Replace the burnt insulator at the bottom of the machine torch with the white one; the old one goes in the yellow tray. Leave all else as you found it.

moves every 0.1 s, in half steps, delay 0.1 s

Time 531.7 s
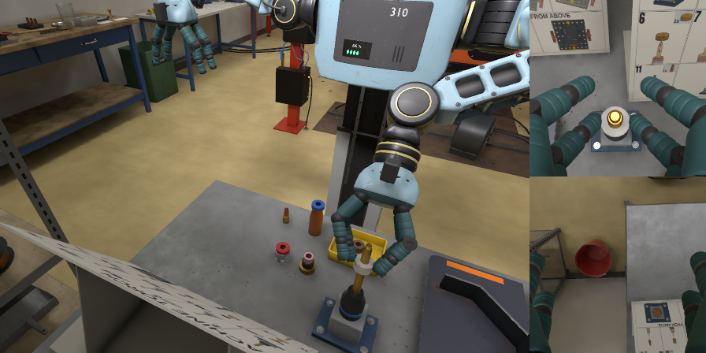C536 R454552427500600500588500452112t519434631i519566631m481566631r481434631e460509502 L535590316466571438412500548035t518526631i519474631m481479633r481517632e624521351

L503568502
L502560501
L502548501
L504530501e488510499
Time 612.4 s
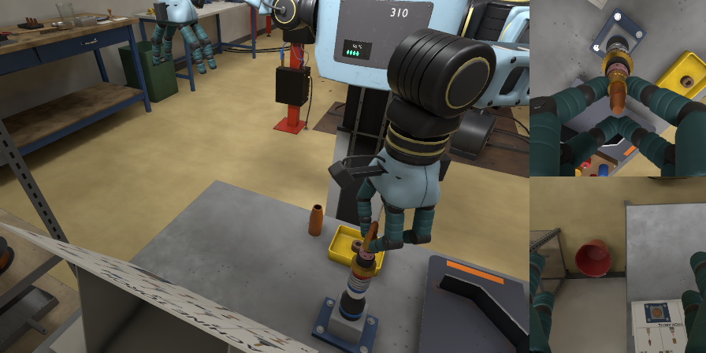C536 R454552427500600500588500452112t519434631i519566631m481566631r481434631e460510502 L541579318500600500495500600008t519512630i519487630m481495627r481506627e610533352

L496500481500632500500
L495500487500602500500
L497498493500562500500
hold
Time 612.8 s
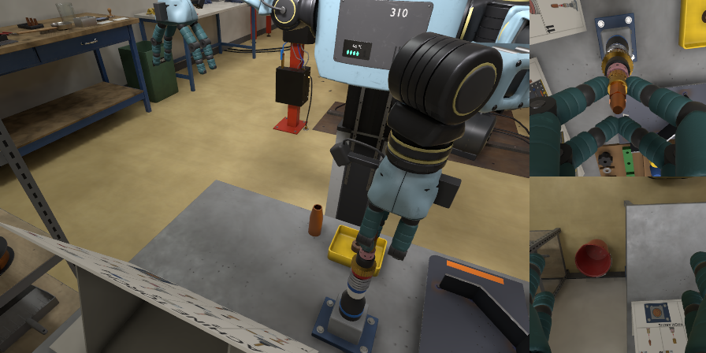C536 R454552427500600500588500452112t519434631i519566631m481566631r481434631e460510502 L540579315500600501561499579008t519512630i519487630m481495627r481506627e607532353

hold
hold
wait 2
L503500502499498502500t500490496i500516493m500511494r500489494
L503500502499494502500t500501500i500499500m500499500r500499500
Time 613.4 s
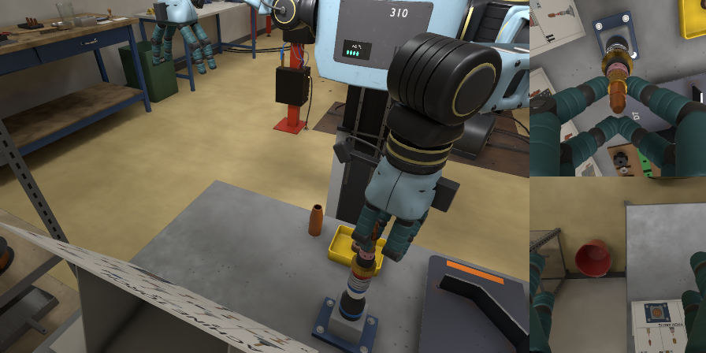C536 R454552427500600500588500452112t519434631i519566631m481566631r481434631e460510502 L540579315500600500568499574008t519512630i519487630m481495627r481506627e606532353

L505500503500484500500t500502500i500498500m500498500r500502500
L507500505500468500500t500504500i500496500m500496500r500504500
L508500510500430500500t500505500i500495500m500492501r500507501
L510498517500390500500t500506500i500494500m500491502r500509502
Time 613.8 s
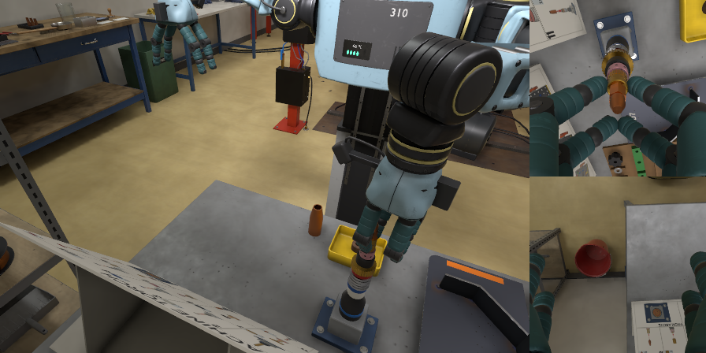C536 R454552427500600500588500452112t519434631i519566631m481566631r481434631e460510502 L540579315500600500559500581015t519516630i519484631m481492628r481509628e607532352

L508498523500360500500t500504500i500497500m500491502r500509502
L506498526500348500500m500493502r500507502
L501498527500344500500t500500501
L496500524500342500500m500497501r500503501
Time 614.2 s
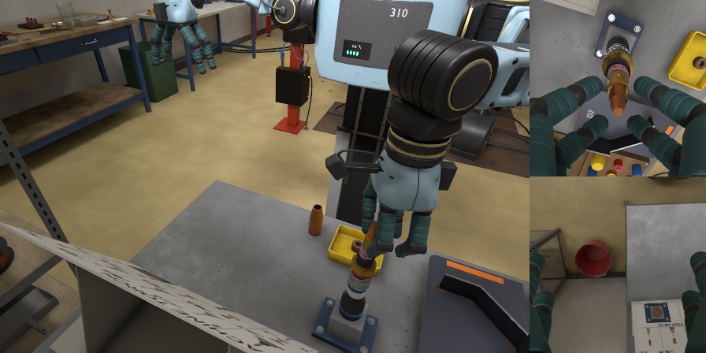C536 R454552427500600500588500452112t519434631i519566631m481566631r481434631e460510502 L541579319500600500489500599024t519520630i519480631m481482630r481518630e610533352

L490500522500342500500
L486500520500342500500
L483500515500342500500
L480498511500342500500
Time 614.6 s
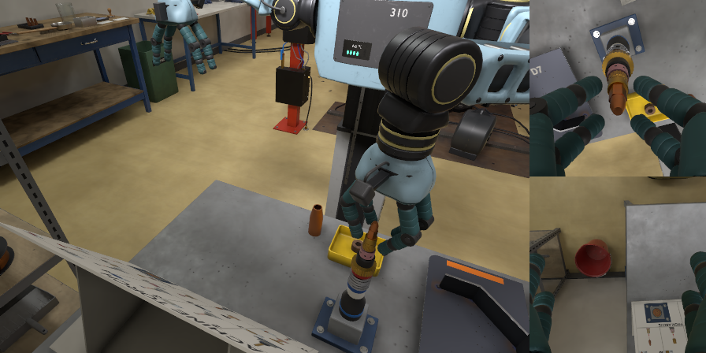C536 R454552427500600500588500452112t519434631i519566631m481566631r481434631e460510502 L539579322500600500417500556024t519520631i519480631m481481631r481520631e608533352

L479498505500342500500
L477498501500342500500
L479500495500342500500
L481500489499342502500
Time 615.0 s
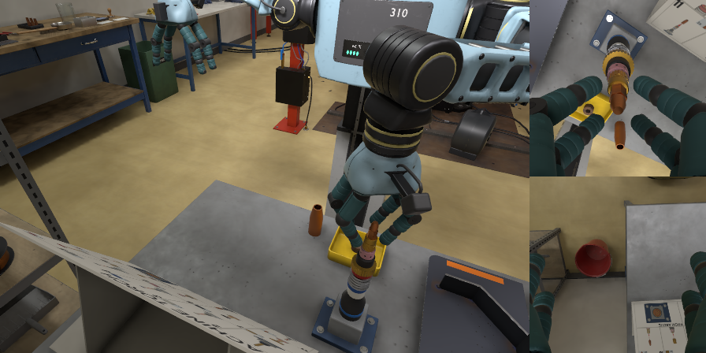C536 R454552427500600500588500452112t519434631i519566631m481566631r481434631e460510502 L535579323501600500404501471024t519520631i519480631m481480631r481520631e604533353

L484500484499342502500
L489500480500342500500
L495498479500342500500
L500498478500342500500
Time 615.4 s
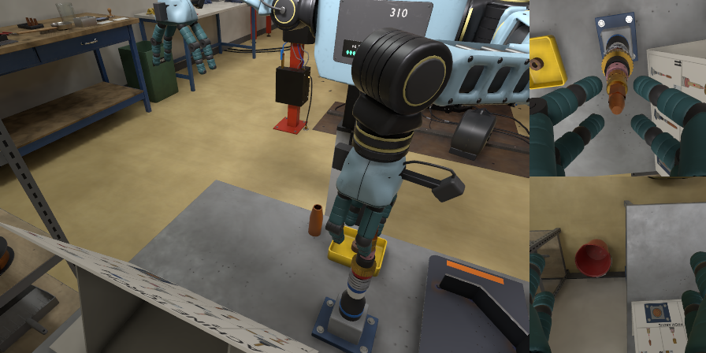C536 R454552427500600500588500452112t519434631i519566631m481566631r481434631e460510502 L532579320500600500451500413024t519520631i519480631m481480631r481520631e600533354

L506498477498342499500
L510500478498342499500
Re499496497 L515500479500342500500e491508503
L520500482500342500500
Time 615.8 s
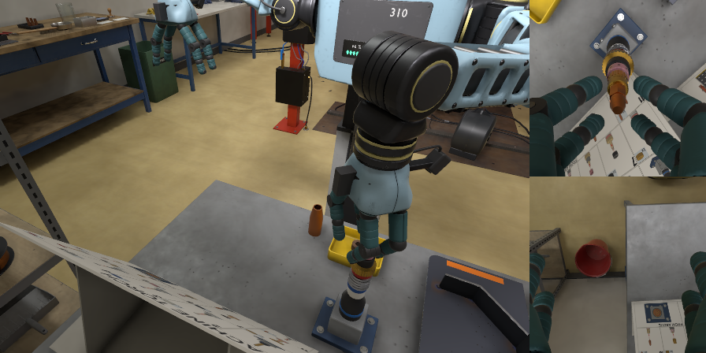C536 R454552427500600500588500452112t519434631i519566631m481566631r481434631e460510502 L532579316500600500536500407024t519520631i519480631m481480631r481520631e598533355

L524500487500342500500
L526498491500348500500
L522498496500370500500
L520498499500400500500
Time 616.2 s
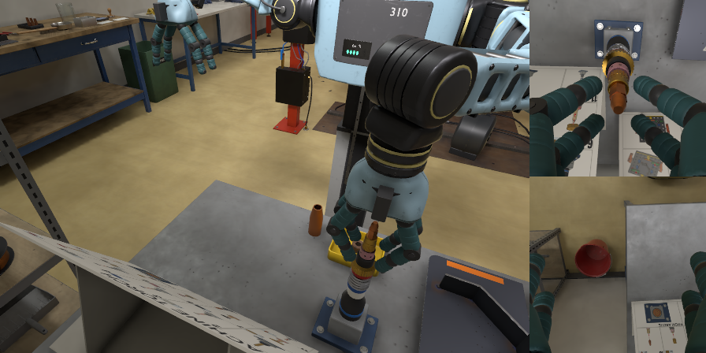C536 R454552427500600500588500452112t519434631i519566631m481566631r481434631e460510502 L535579314500600500595500467024t519520631i519480631m481480631r481520631e599534355

L513500502500438500500
hold
hold
L504498501
